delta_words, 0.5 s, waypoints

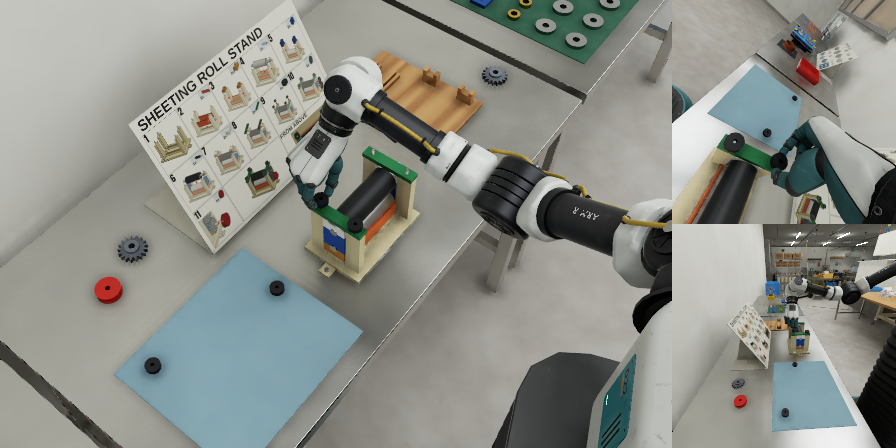R -31 1072 804, 1 100 0, -69 1 -72, 12, tips 15 27 124, 15 64 125, 7 45 63, -10 42 56, -22 42 51. Base. Camera 1233, 0 82 57, 100 0 0

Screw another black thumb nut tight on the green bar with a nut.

R down 2 away 1 close 12t501510497i501489497r500500500l501499501 B500500500
